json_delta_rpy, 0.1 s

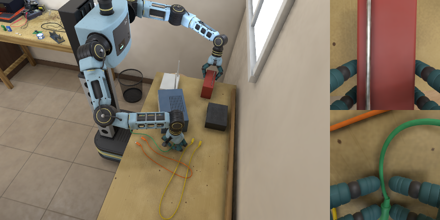R 486 -356 -7, 0 0 -100, -91 41 0, 8, tips 19 -12 110, 19 12 110, -19 12 110, -19 -12 110. L 607 133 79, -4 -30 -95, -100 4 3, 55, tips 19 37 126, 19 -35 126, -19 -35 126, -19 36 126. Base. Camera 560 -913 946, -14 63 -77, 97 25 2

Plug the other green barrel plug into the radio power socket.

{"right": {"position": {"x": 0.1, "y": -0.1, "z": 3.1}}, "left": {"grip": 0.36}}
